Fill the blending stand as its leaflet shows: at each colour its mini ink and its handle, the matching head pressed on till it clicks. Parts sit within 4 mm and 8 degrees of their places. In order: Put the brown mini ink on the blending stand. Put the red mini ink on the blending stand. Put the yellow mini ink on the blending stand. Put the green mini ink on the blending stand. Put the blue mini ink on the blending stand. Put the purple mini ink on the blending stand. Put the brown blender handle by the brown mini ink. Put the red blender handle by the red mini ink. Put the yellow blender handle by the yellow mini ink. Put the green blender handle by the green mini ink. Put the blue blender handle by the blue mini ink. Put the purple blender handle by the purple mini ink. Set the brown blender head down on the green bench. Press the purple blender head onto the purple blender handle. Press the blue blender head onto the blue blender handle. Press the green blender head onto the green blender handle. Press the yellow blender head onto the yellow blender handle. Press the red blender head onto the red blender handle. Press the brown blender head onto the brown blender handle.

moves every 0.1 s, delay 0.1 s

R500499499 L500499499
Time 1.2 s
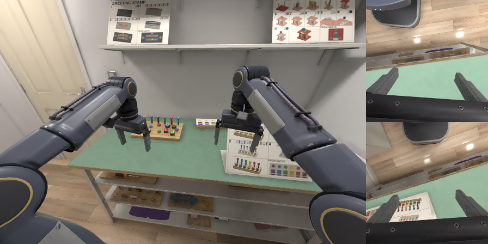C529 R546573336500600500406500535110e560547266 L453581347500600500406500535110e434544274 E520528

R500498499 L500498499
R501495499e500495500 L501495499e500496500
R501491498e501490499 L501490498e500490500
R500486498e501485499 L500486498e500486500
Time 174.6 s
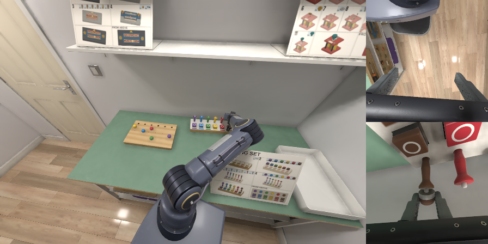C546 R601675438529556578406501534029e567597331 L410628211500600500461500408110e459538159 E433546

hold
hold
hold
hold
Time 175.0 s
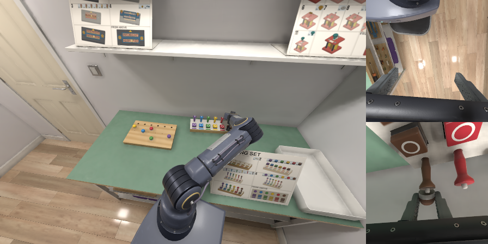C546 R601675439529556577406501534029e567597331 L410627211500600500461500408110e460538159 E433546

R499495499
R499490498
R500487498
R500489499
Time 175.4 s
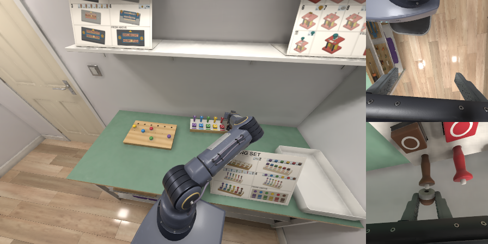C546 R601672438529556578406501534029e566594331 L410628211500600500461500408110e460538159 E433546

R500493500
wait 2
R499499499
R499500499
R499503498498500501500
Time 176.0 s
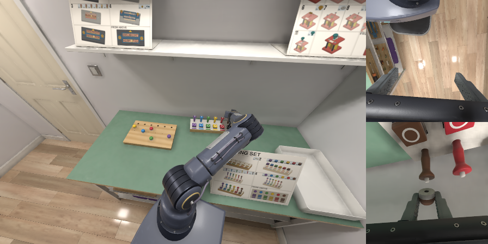C546 R601671438529556577406501534029e565593331 L410628211500600500461500408110e460538159 E433546

R499505499496500502500
R499504500
R499504499
R500505498
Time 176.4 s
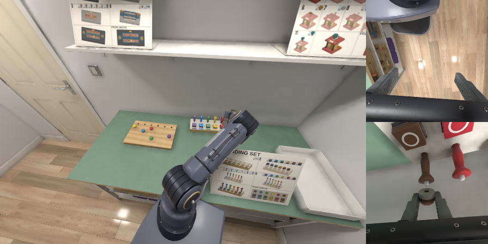C546 R601673438527560575406500534029e562591335 L410628211500600500461500408110e460538159 E433546

R499505499
R499504499
R500505499
R500505499
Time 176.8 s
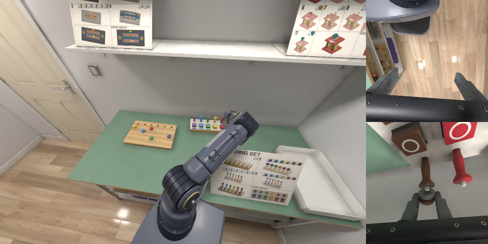C546 R601675438528560575406500534029e563594335 L410628211500600500461500408110e460538159 E433546

R499505500
R499507498
R499510498
R499512497
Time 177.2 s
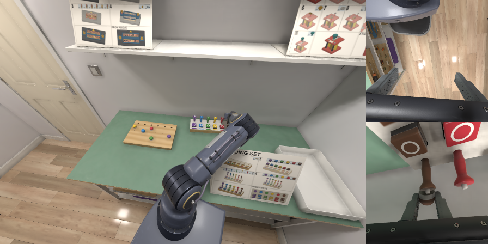C546 R601676439528559576406500534029e565596334 L410628211500600500461500408110e460538159 E433546

R498514497
R500500500500500500500
hold
hold
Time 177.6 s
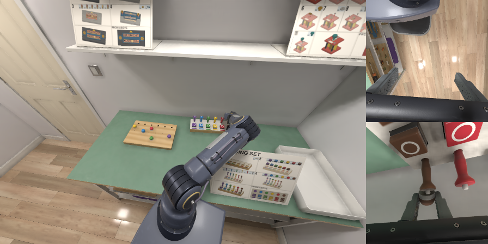C546 R601676439528558577406500534029e565596334 L410628211500600500461500408110e460538159 E433546

hold
hold
hold
R499499499500500500514
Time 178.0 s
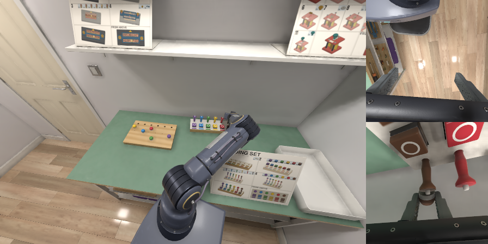C546 R601676439528558576406500534029e565596334 L410628211500600500461500408110e460538159 E433546

hold
hold
hold
hold
hold
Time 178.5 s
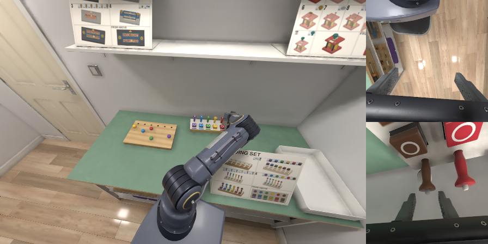C546 R601676439528558576406500534043e565596334 L410628211500600500461500408110e460538159 E433546

hold
hold
hold
hold
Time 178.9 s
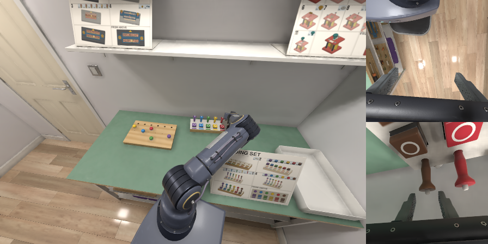C546 R601676439528558576406500534043e565596334 L410628211500600500461500408110e460538159 E433546

hold
hold
hold
hold
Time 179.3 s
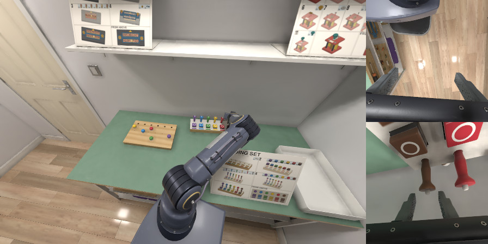C546 R601676439528558576406500534043e565596334 L410628211500600500461500408110e460538159 E433546

hold
hold
hold
hold
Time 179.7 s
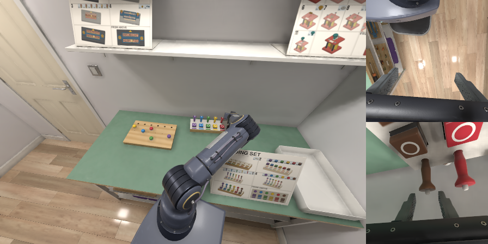C546 R601676439528558576406500534043e565596334 L410628211500600500461500408110e460538159 E433546

hold
hold
R498489499498499501500
R496478499495498502500
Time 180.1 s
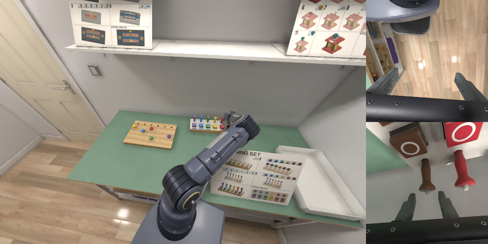C546 R601676439528559576406500534043e563594335 L410628211500600500461500408110e460538159 E433546

R490464500493496502500
R482458499490495503500
R472459498489495503500
R462464497488496503500
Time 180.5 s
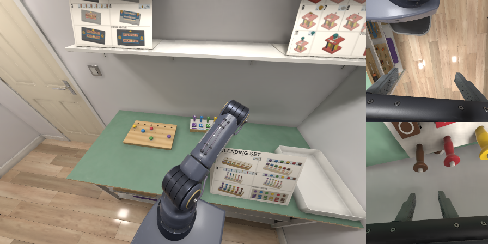C546 R595661439521568570404500528043e544577344 L410628211500600500461500408110e460538159 E433546

R455476497488496503500e463474506
R449485498488495503500
R446493498488494503500
R445498498488495502500
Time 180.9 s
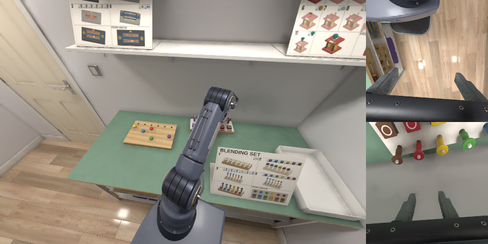C546 R576652438513580559402500521043e529567346 L410628211500600500461500408110e460538159 E433546

R444501498488495502500
R445502497488494502500
R446504497487494502500
R450505497489495502500
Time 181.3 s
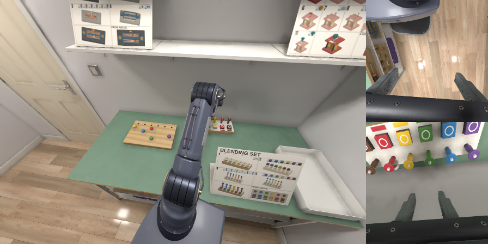C546 R553653437506589545401500513043e518565349 L410628211500600500461500408110e460538159 E433546

R459507498491497501500
R474508498494498500500
R487506499
hold
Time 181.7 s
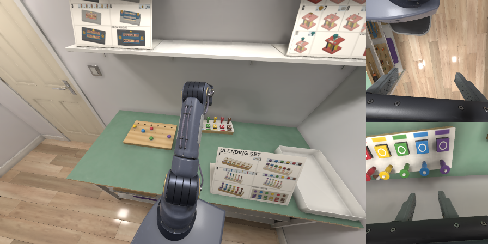C546 R538656437504594534400501509043e512566351 L410628211500600500461500408110e460538159 E433546

hold
hold
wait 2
R500498498
hold
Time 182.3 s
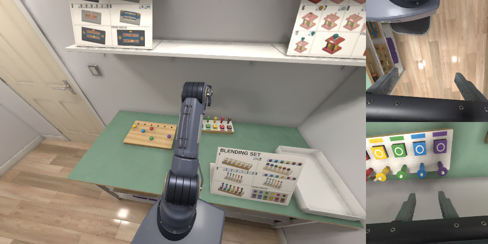C546 R537657437504594534400501509043e512566351 L410628211500600500461500408110e460538159 E433546

hold
hold
E499502
E491516
E479539
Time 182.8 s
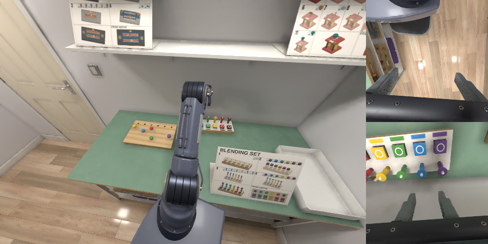C547 R535656437503594534400501508043e511566351 L410627210500600500462500408110e460538159 E432547

E469556
E469555
hold
hold
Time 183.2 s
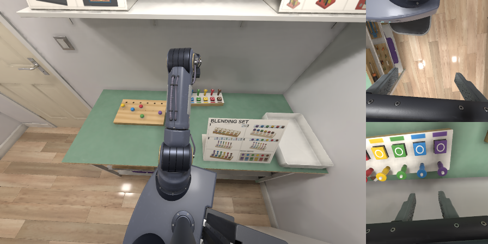C559 R511652443499594534400501496043e497562354 L413623202500600500473500404110e469534157 E426559

hold
hold
R501499499
hold
hold
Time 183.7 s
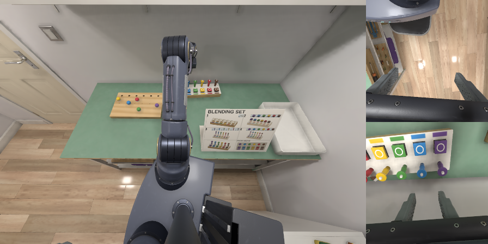C560 R508652443499594534400501495043e495562354 L413623202500600500474500403110e470534157 E425560

R490500495502500501500
R479504491504500501500
R474518489507500501500
R477531490508499500500
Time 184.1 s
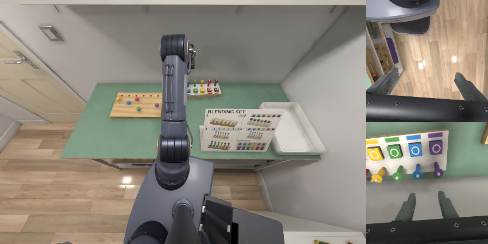C560 R502653441498592538400500495043e493559352 L413623201500600500474500403110e470534157 E425560

R485534493507499500500
R493527497505500501500
R499515499503501501500
hold
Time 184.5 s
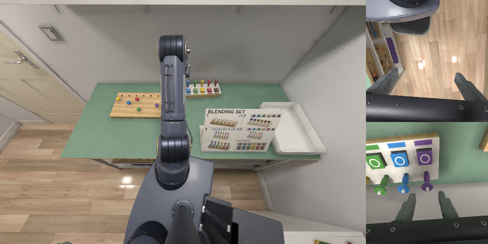C560 R497667439497589546400499495043e493562355 L413623202500600500474500403110e470534157 E425560

hold
hold
R501505502
R500511505500499499500
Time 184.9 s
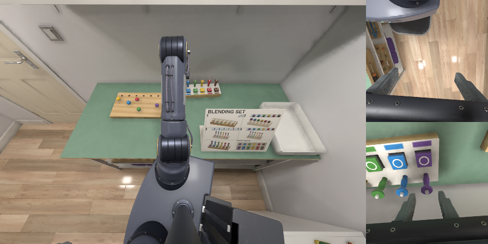C560 R497668440497588547400499495043e493563356 L413623202500600500474500403110e470534157 E425560

R500516508
R499516509
R500514507
R500508504
